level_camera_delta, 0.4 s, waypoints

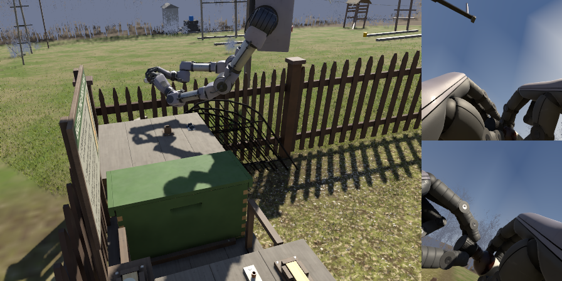R -376 542 1824, -81 42 -40, -47 -88 3, 26, tips 15 26 124, 22 67 125, 5 67 125, -12 43 55, -28 40 51. L -340 530 1784, -70 12 70, 24 97 7, 14, tips 15 -32 124, 22 -60 125, 5 -63 125, -12 -43 56, -28 -40 51. Base. Camera 783, 0 47 88, 100 1 0

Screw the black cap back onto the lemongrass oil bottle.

R500500499499499499485t505537484i498480493m500482492r500500500l500500500 L497499503500500500486t503476490i499511496m500516492r500500500l500501500 B500500500
